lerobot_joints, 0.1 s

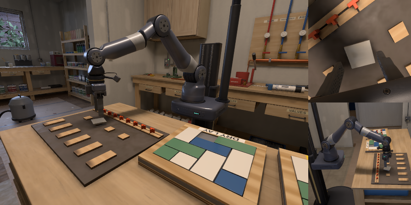R joints 17 56 54 0 70 2, 625 -170 72, 0 0 -100, 32 95 0, 61. Torso joints 514. Base. Camera 968 419 290, -75 -61 -27, -63 77 2
{"j1.pos": 16.9, "j2.pos": 55.7, "j3.pos": 54.4, "j4.pos": 0.3, "j5.pos": 69.7, "j6.pos": 1.9, "grip.pos": 56, "t1.pos": 514.4, "forward.pos": 0.0, "left.pos": 0.0, "turn_left.pos": 0.0}

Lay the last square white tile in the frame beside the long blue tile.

{"j1.pos": 16.9, "j2.pos": 57.4, "j3.pos": 53.9, "j4.pos": 0.3, "j5.pos": 68.6, "j6.pos": 2.1, "grip.pos": 56, "t1.pos": 514.3, "forward.pos": 0.0, "left.pos": -0.1, "turn_left.pos": 0.0}
